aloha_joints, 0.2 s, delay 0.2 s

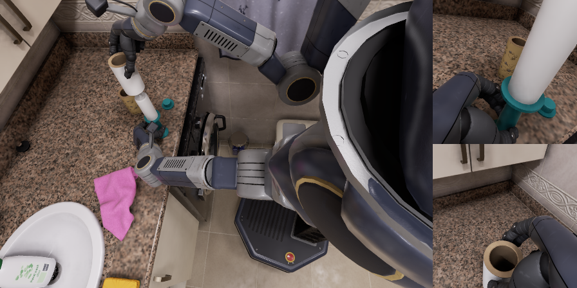R joints -54 30 33 98 -31 -78 58, 551 -14 1194, 30 40 -87, 81 -59 0, 45, tips 15 17 124, 24 77 125, 7 78 125, -10 43 56, -22 42 51. L joints -33 23 52 44 56 -45 -39, 544 -4 926, -1 -79 -61, -100 1 0, 19, tips 15 -30 124, 23 -63 125, 7 -64 125, -10 -43 56, -22 -42 51. Torso joints 834. Base. Camera 157 291 1595, 23 -39 -89, -93 -35 -9
[-0.582, 0.408, 0.901, 0.762, 0.977, -0.783, -0.684, 0.20, 0.015, -0.030, 0.124, 0.023, -0.063, 0.125, 0.007, -0.064, 0.125, -0.010, -0.043, 0.056, -0.022, -0.042, 0.051, -0.937, 0.530, 0.573, 1.717, -0.546, -1.364, 1.014, 0.47, 0.015, 0.017, 0.124, 0.024, 0.077, 0.125, 0.007, 0.078, 0.125, -0.010, 0.043, 0.056, -0.022, 0.042, 0.051, 0.834, 0.000, 0.000, 0.000]

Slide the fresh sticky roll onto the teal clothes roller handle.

[-0.578, 0.409, 0.902, 0.751, 0.978, -0.782, -0.693, 0.04, 0.016, -0.058, 0.113, 0.021, -0.048, 0.119, 0.006, -0.050, 0.119, -0.010, -0.043, 0.056, -0.022, -0.042, 0.051, -0.963, 0.519, 0.563, 1.719, -0.557, -1.367, 1.041, 0.32, 0.016, 0.031, 0.122, 0.023, 0.070, 0.124, 0.007, 0.071, 0.124, -0.010, 0.043, 0.056, -0.021, 0.041, 0.051, 0.834, 0.000, 0.000, 0.000]
